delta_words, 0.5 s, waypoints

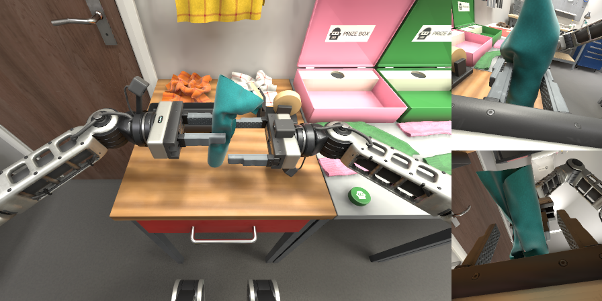R 16 310 269, -100 0 0, 0 0 -100, 84. L -13 277 269, 100 1 1, 1 0 -100, 39. Base. Head 0 52. Camera 1248, 0 79 62, 100 0 0

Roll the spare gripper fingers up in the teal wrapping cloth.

R left 13 tipaway 0 L right 0 tipaway 0 close 9
